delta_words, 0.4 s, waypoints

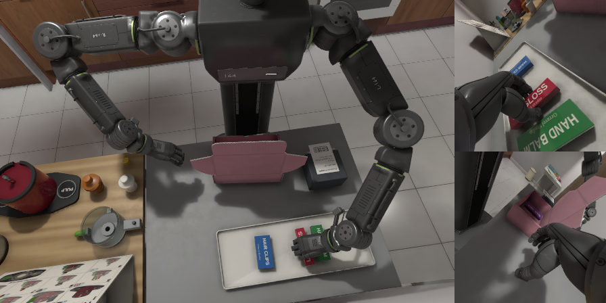R -238 865 438, 0 100 0, 100 0 1, 58, tips 13 4 104, 17 74 105, 3 74 105, -11 75 102, -23 77 91. L 199 963 162, 1 100 0, 100 -1 10, 23, tips 14 -21 104, 18 -57 105, 3 -56 105, -11 -55 102, -24 -54 92. Base. Camera 982, -4 88 47, 100 5 0

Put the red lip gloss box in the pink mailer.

R right 0 close 1t500500500i500500500m500500500r500500500l500500500 L right 39 up 60 away 10 cw 2 close 15t500488497i500507498m500504499r500502499l500500500 B500500500
